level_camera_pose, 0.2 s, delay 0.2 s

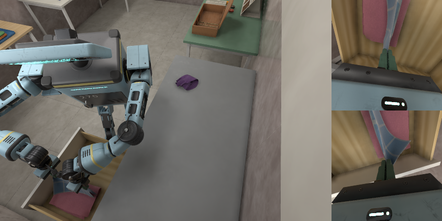R -644 980 266, -6 98 -16, -34 -17 -92, 2. L -460 981 203, -5 99 -15, 33 16 93, 2. Base. Camera 1792, -3 82 57, 100 4 0
R339745316494598484466483408002 L385745301495599485533516593002 B500500500

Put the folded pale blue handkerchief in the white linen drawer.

R343755328493598482466481408003 L389755312495598483533518593003
